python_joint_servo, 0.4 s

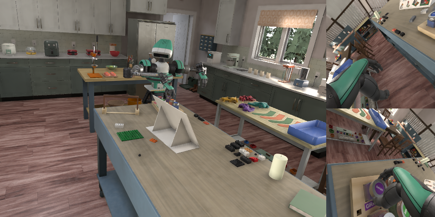R joints 91 56 -87 120 74 -59 26, 449 -93 101, 0 -3 -100, 75 67 -2, 51, tips 15 14 125, 24 79 125, 6 80 125, -10 43 56, -22 42 51. L joints 70 78 -48 126 72 -84 45, 439 276 193, -1 0 -100, -100 0 1, 61, tips 15 -9 124, 24 -84 125, 6 -85 125, -10 -40 66, -22 -39 59. Torso joints 329. Base. Camera 2387 -1125 770, -84 42 -34, 42 90 8
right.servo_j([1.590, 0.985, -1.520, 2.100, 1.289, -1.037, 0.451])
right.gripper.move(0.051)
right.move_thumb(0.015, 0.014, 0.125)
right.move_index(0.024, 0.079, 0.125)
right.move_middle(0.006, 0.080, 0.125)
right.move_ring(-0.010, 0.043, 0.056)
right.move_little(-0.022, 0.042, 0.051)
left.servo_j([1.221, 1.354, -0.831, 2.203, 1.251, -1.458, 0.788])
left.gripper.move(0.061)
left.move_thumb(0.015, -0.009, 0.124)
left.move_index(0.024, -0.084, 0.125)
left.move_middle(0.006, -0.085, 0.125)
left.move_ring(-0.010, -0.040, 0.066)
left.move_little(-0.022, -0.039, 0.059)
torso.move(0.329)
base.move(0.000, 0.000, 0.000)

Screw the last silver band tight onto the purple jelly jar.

right.servo_j([1.594, 0.767, -1.533, 2.134, 0.940, -1.580, 1.477])
right.gripper.move(0.036)
right.move_thumb(0.017, 0.039, 0.120)
right.move_index(0.022, 0.067, 0.124)
right.move_middle(0.006, 0.066, 0.122)
right.move_ring(-0.010, 0.044, 0.055)
right.move_little(-0.021, 0.041, 0.051)
left.servo_j([1.222, 1.352, -0.831, 2.202, 1.250, -1.458, 0.788])
left.move_thumb(0.015, -0.008, 0.124)
left.move_ring(-0.010, -0.040, 0.065)
left.move_little(-0.022, -0.040, 0.059)
